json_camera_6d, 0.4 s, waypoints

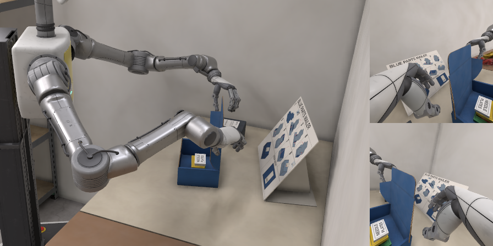R 141 86 1503, 1 55 84, 88 -41 26, 50, tips 13 18 134, 25 84 135, 7 84 136, -12 84 131. L 164 -62 1821, -6 99 -11, -82 1 57, 50, tips 13 -17 134, 25 -84 135, 6 -84 135, -11 -84 131. Base. Camera 1696, 5 -90 -43
{"right": {"position": [0.141, 0.086, 1.503], "rotation": [-0.482, -0.730, 0.485, 0.876, -0.407, 0.257], "gripper": 0.050, "thumb": [0.013, 0.018, 0.134], "index": [0.025, 0.084, 0.135], "middle": [0.007, 0.084, 0.136], "ring": [-0.012, 0.084, 0.131]}, "left": {"position": [0.164, -0.062, 1.821], "rotation": [-0.571, -0.127, -0.811, -0.818, 0.014, 0.574], "gripper": 0.050, "thumb": [0.013, -0.017, 0.134], "index": [0.025, -0.084, 0.135], "middle": [0.006, -0.084, 0.135], "ring": [-0.011, -0.084, 0.131]}, "base": [0.000, 0.000, 0.000]}

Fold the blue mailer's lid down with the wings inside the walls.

{"right": {"position": [0.141, 0.085, 1.505], "rotation": [-0.498, -0.727, 0.473, 0.867, -0.416, 0.273], "gripper": 0.051, "thumb": [0.014, 0.017, 0.134], "index": [0.025, 0.084, 0.136], "middle": [0.006, 0.084, 0.136], "ring": [-0.012, 0.084, 0.131]}, "left": {"position": [0.164, -0.062, 1.819], "rotation": [-0.588, -0.129, -0.799, -0.806, 0.011, 0.591], "gripper": 0.051, "thumb": [0.014, -0.017, 0.134], "index": [0.025, -0.084, 0.135], "middle": [0.006, -0.084, 0.135], "ring": [-0.011, -0.084, 0.131]}, "base": [0.000, 0.000, 0.000]}
